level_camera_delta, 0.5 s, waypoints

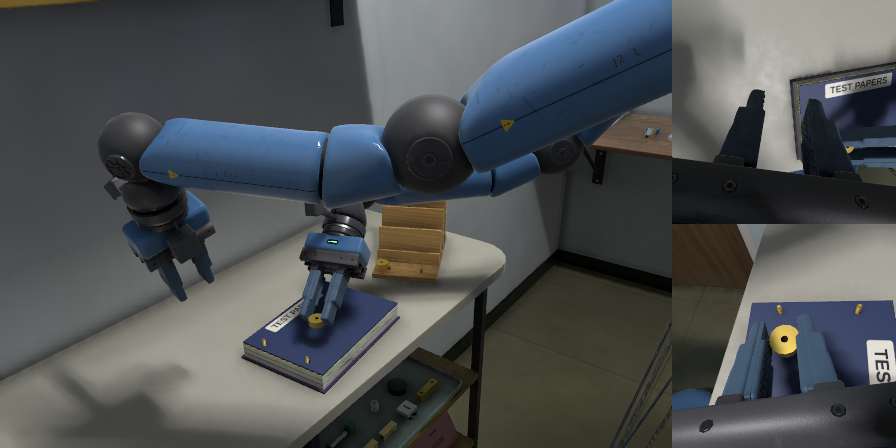R -52 458 708, -31 59 -74, -92 2 40, 24. L -218 372 670, 5 94 33, 76 -25 60, 33. Base. Camera 1336, -2 41 91, 100 5 0

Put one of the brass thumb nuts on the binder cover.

R498510478500502503476 L500500500 B500500500
